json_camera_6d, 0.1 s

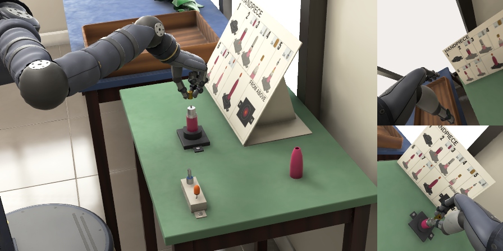R 3 -84 1492, 6 86 51, 86 -30 41, 6, tips 14 36 124, 23 56 125, 6 57 125, -10 42 57, -22 42 52. L -95 -424 1691, 6 86 51, -92 24 -31, 96, tips 15 12 123, 21 -106 124, 4 -106 125, -13 -107 122, -28 -104 102. Base. Camera 822, -6 -86 -51
{"right": {"position": [0.003, -0.084, 1.492], "rotation": [-0.506, -0.409, 0.759, 0.860, -0.302, 0.410], "gripper": 0.006, "thumb": [0.014, 0.036, 0.124], "index": [0.023, 0.056, 0.125], "middle": [0.006, 0.057, 0.125], "ring": [-0.010, 0.042, 0.057], "little": [-0.022, 0.042, 0.052]}, "left": {"position": [-0.095, -0.424, 1.691], "rotation": [0.393, 0.448, -0.803, -0.918, 0.244, -0.313], "gripper": 0.096, "thumb": [0.015, 0.012, 0.123], "index": [0.021, -0.106, 0.124], "middle": [0.004, -0.106, 0.125], "ring": [-0.013, -0.107, 0.122], "little": [-0.028, -0.104, 0.102]}, "base": [0.000, 0.000, 0.000]}

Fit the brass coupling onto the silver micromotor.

{"right": {"position": [0.004, -0.078, 1.490], "rotation": [-0.468, -0.422, 0.776, 0.882, -0.284, 0.377], "gripper": 0.000, "thumb": [0.015, 0.041, 0.123], "index": [0.022, 0.052, 0.124], "middle": [0.006, 0.054, 0.124], "ring": [-0.010, 0.042, 0.056], "little": [-0.021, 0.042, 0.052]}, "left": {"position": [-0.095, -0.424, 1.692], "rotation": [0.393, 0.448, -0.803, -0.918, 0.244, -0.313], "gripper": 0.096, "thumb": [0.015, 0.012, 0.123], "index": [0.021, -0.106, 0.124], "middle": [0.004, -0.106, 0.125], "ring": [-0.013, -0.107, 0.122], "little": [-0.028, -0.104, 0.102]}, "base": [0.000, 0.000, 0.000]}
